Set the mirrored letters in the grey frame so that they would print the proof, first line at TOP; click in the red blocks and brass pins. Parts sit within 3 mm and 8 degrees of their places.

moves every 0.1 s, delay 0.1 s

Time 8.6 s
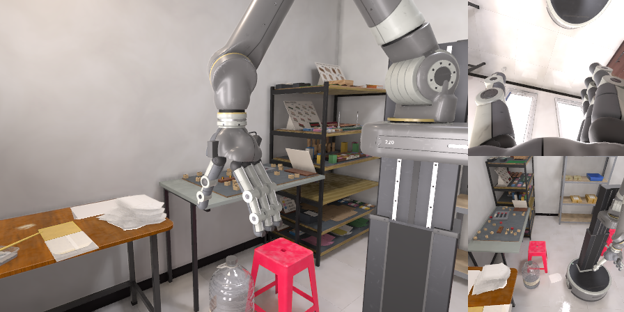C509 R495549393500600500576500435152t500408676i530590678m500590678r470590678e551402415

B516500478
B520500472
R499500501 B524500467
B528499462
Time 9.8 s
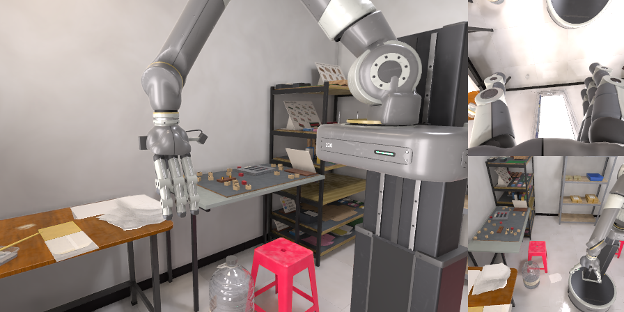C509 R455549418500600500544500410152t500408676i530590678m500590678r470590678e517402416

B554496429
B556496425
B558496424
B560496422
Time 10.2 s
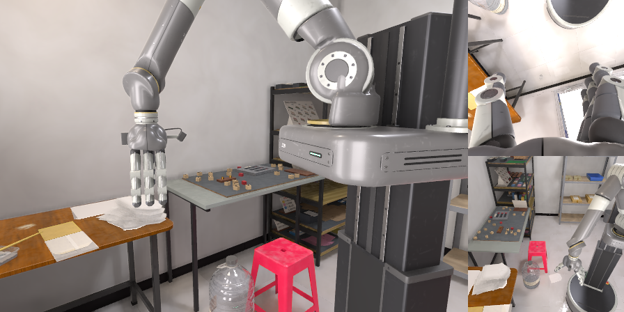C509 R437549439500600500523500403152t500408676i530590678m500590678r470590678e498402423

B561495420
B561495418
B562495418
B563495418
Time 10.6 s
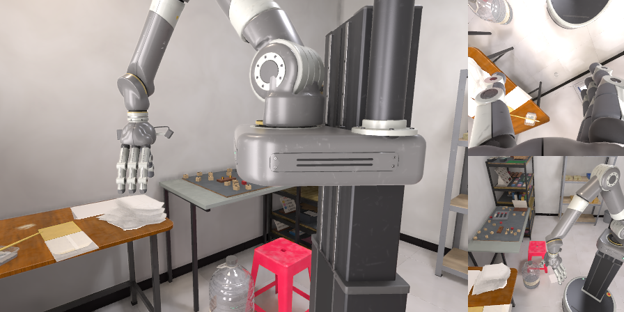C509 R424549467500600500497500400152t500408676i530590678m500590678r470590678e479402435

B563495418
B563495417
R501500501 B562494418
B561494419
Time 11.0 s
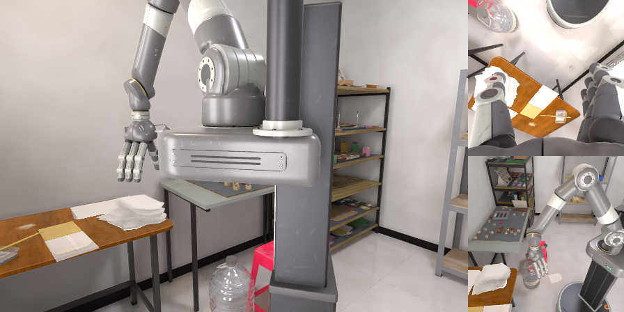C509 R417549497500600500472500404152t500408676i530590678m500590678r470590678e462402453

B561495421
B560495424
B558495424
B556495426
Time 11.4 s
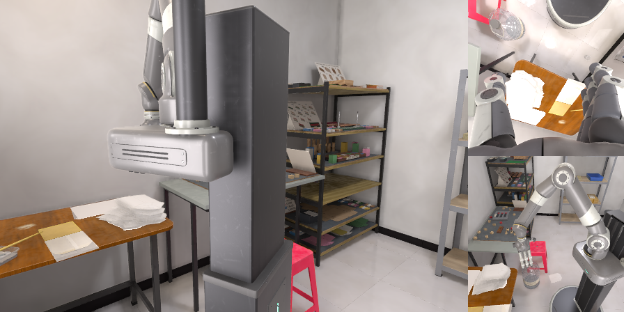C509 R419549528500600500448500414152t500408676i530590678m500590678r470590678e452402473

R501500500 B555495429
B553495432
B550496435
B548496440
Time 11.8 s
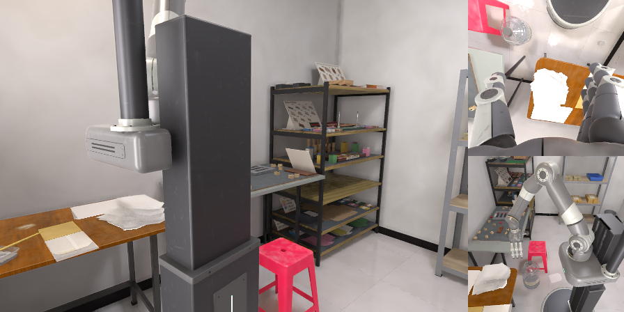C509 R428549554500600500430500428152t500408676i530590678m500590678r470590678e447402494

B545496444
B542497448
B538497454
B536498457
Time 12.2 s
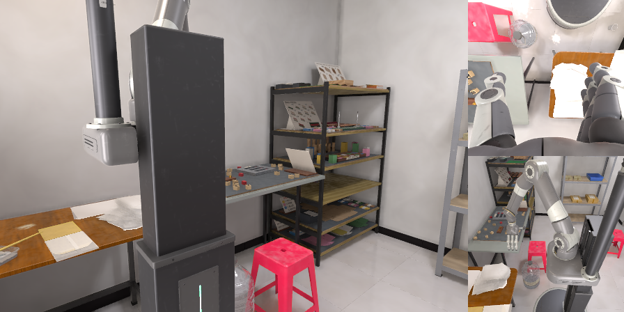C509 R439549573500600500418500443152t500408676i530590678m500590678r470590678e447402511

R500500499 B533498463
R499500500 B529498468
B524499473
R500499499 B521499479
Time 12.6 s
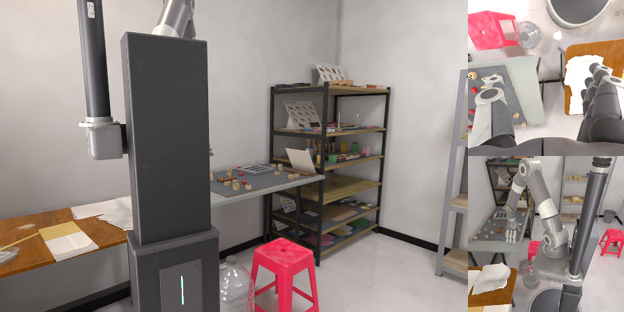C509 R449549586500600500411500454152t500408676i530590678m500590678r470590678e449402524

B517499481
B514499486
B510499490
B506499494
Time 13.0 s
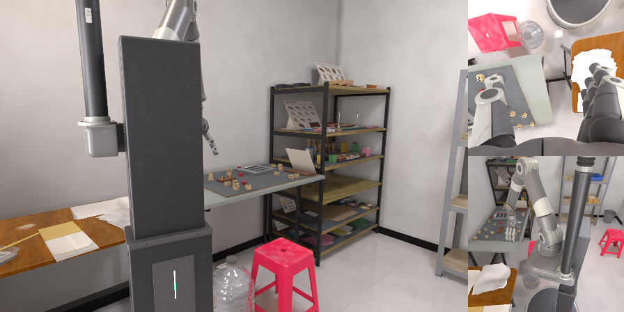C509 R454549592500600500408500460152t500408676i530590678m500590678r470590678e450402532

hold
hold
hold
hold
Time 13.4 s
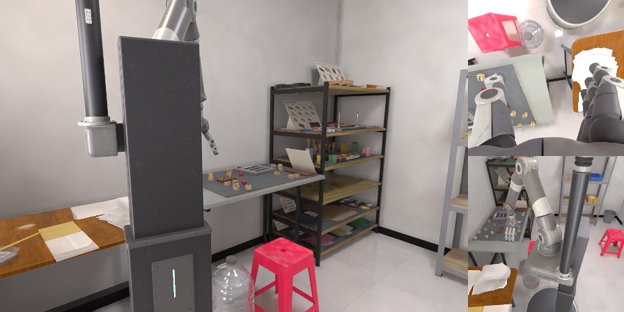C509 R453549592500600500408500460152t500408676i530590678m500590678r470590678e449402532

hold
hold
hold
hold
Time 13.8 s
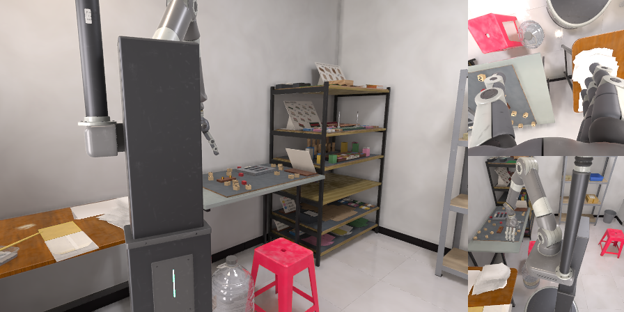C509 R454549592500600500408500460152t500408676i530590678m500590678r470590678e450402532

B500500500
B502500495
B507500482
B513500467
R501501501 B519499455
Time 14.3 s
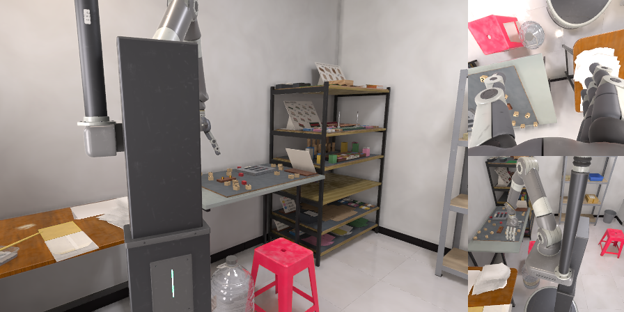C509 R457549592500600500407500463152t500408676i530590678m500590678r470590678e451402533

B522499447
R501500500 B524499444
B523499444
B521499448
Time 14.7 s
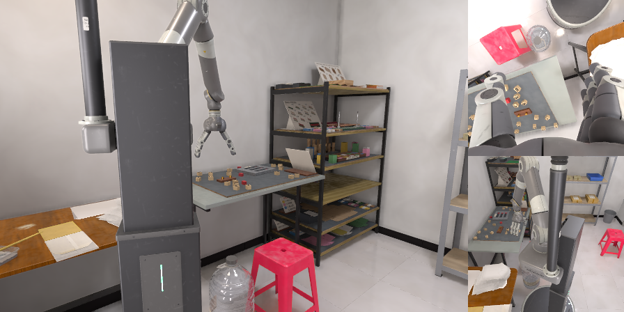C509 R477549596500600500402500480152t500408676i530590678m500590678r470590678e460402538

B517500458
B511500472
B505500486
R498499499 B508500503
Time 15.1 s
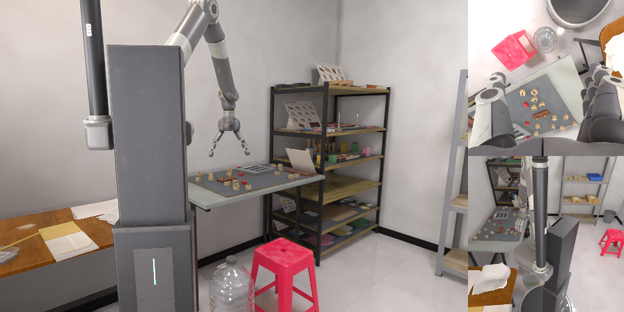C509 R493549598500600500400500493152t500408676i530590678m500590678r470590678e468402543

B521501520
R500501503 B534501537
R498502506 B540502546
B537502544
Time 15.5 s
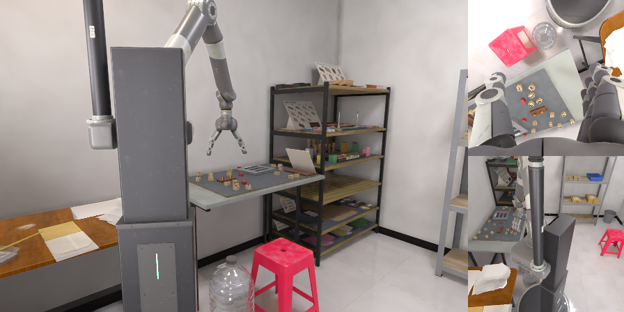C509 R486549608500600501401500488152t500408676i530590678m500590678r470590678e465402552

B524502531
hold
R503499496
R502499497
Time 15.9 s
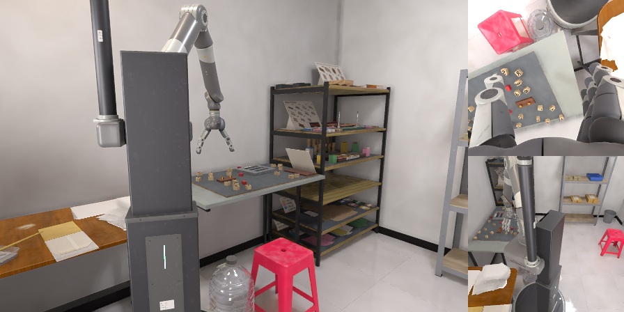C509 R472549624500600500402500479152t500408676i530590678m500590678r470590678e456402566

hold
hold
hold
hold
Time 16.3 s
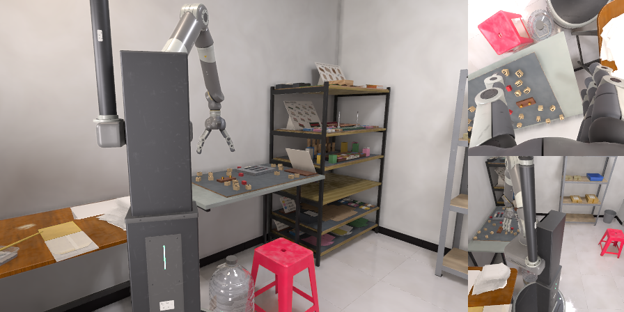C509 R473549624500600500402500480152t500408676i530590678m500590678r470590678e457402565

hold
hold
hold
R500501500 B500500500
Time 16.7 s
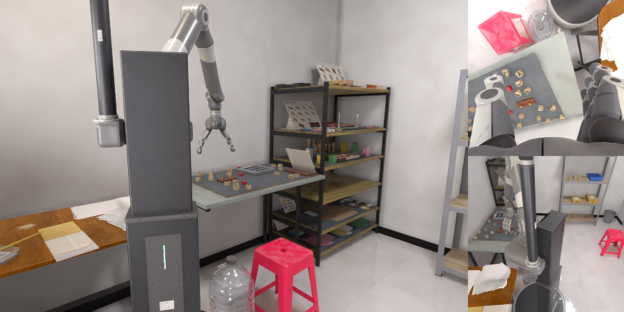C509 R473549623500600500402500480152t500408676i530590678m500590678r470590678e457402565

R500504500e500504500
R500509500e500510499
R500515500e500515499
R500520500e500519501
